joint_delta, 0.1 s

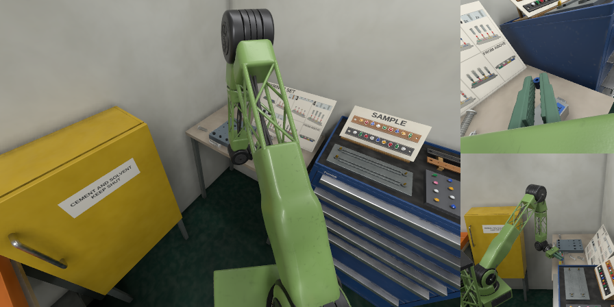R joints -10 48 134 -88 80 4, 655 -140 114, 12 -98 -18, -99 -11 -2, 10. Torso joints 616. Base. Head -5 44. Camera 22 186 741, 72 -6 -69, -9 -100 0

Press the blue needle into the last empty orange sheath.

R505509502485503502490 B500500500
